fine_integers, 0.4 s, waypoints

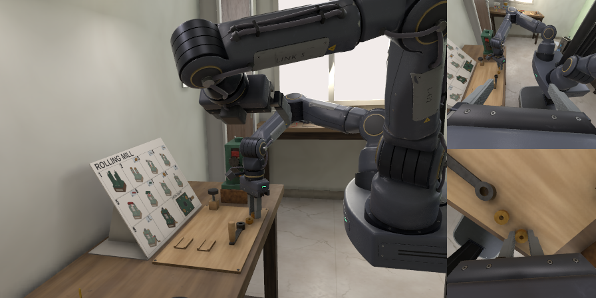R 458 -100 17, 1 0 -100, 70 -72 0, 25. L 358 350 389, -15 -87 -47, -99 16 2, 110. Base. Camera 232 996 459, 28 -94 -19, -96 -27 -5
45750,-9989,1666,-29078,-11843,-131,2471,35814,34981,38861,14152,-16442,8263,11000,0,0,0

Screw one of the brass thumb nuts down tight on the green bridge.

48089,-14718,14468,-26456,-16965,-61,2099,35805,34991,38861,14149,-16446,8270,11000,1,-1,-1
